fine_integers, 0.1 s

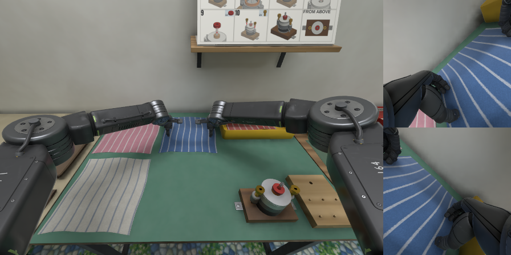R 657 -88 13, 2 0 -100, 100 0 2, 44, tips 12 12 105, 17 68 105, 3 68 106, -10 68 102, -23 70 92. L 661 109 13, 2 0 -100, -100 -1 -2, 43, tips 12 -12 104, 18 -67 105, 3 -68 105, -11 -68 102, -23 -69 92. Base. Head 0 40. Camera 138 0 474, 76 0 -64, 0 -100 0
65701,-8799,1304,22062,22163,194,4361,1217,1179,10466,1729,6787,10540,309,6815,10560,-1027,6804,10232,-2315,6970,9162,66141,10885,1260,-22177,22032,-214,4298,1228,-1165,10418,1806,-6685,10492,323,-6762,10497,-1090,-6763,10168,-2329,-6948,9189,0,0,0,-4,6988

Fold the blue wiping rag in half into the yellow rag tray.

65697,-8802,955,22047,22157,199,3385,1218,1676,10466,1729,6289,10540,309,6215,10560,-1027,6290,10233,-2315,6449,9163,66133,10893,978,-22167,22023,-210,3367,1228,-1660,10398,1806,-6186,10492,323,-6263,10496,-1090,-6265,10168,-2329,-6535,9189,-1,21,-1,-19,6991
